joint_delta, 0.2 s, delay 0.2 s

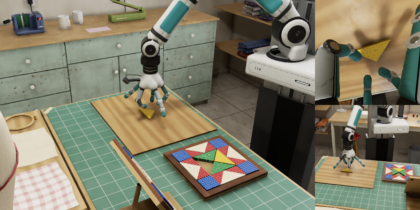R joints 40 41 102 0 37 138, 467 -345 61, 0 1 -100, -100 -2 0, 47, tips 0 -31 132, 113 -37 129, 18 25 133, -18 26 133, -113 -37 129. Torso joints 767. Base. Camera 1314 585 727, -61 -64 -47, -73 69 1

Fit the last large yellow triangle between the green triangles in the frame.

R515523478495499652501t500500500i500500500m500500500r500500500l500500500 B500500500
